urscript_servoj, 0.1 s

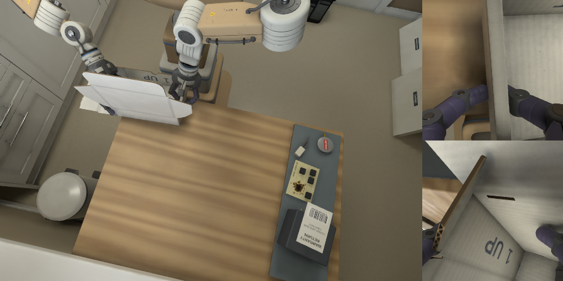R joints 54 49 -82 116 -20 -31 -44, 438 -120 865, 56 55 -62, -83 42 -37, 85, tips 0 -49 146, 0 52 146. L joints 92 10 -105 107 -70 -20 -82, 378 78 855, 27 -11 -96, 2 -99 12, 3, tips 0 11 143, 0 -9 143. Torso joints 493. Base. Camera 703 215 1547, -28 -2 -96, -21 98 5
servoj([0.9457, 0.8570, -1.4345, 2.0242, -0.3451, -0.5478, -0.7653]) # right
rq_move(84) # right
set_thumb([0.000, -0.049, 0.146]) # right
set_index([0.000, 0.052, 0.146]) # right
servoj([1.6067, 0.1703, -1.8409, 1.8640, -1.2279, -0.3485, -1.4391]) # left
rq_move(248) # left
set_thumb([0.000, 0.011, 0.143]) # left
set_index([0.000, -0.009, 0.143]) # left
set_torso([0.493])
set_base([0.000, 0.000, 0.0000])

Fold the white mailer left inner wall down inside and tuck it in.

servoj([0.9275, 0.8418, -1.4541, 2.0091, -0.3176, -0.5839, -0.8374]) # right
rq_move(92) # right
set_thumb([0.000, -0.041, 0.147]) # right
set_index([0.000, 0.055, 0.147]) # right
servoj([1.6020, 0.2436, -1.8187, 1.9130, -1.1797, -0.3527, -1.4792]) # left
rq_move(254) # left
set_thumb([0.000, 0.012, 0.143]) # left
set_index([0.000, -0.010, 0.143]) # left
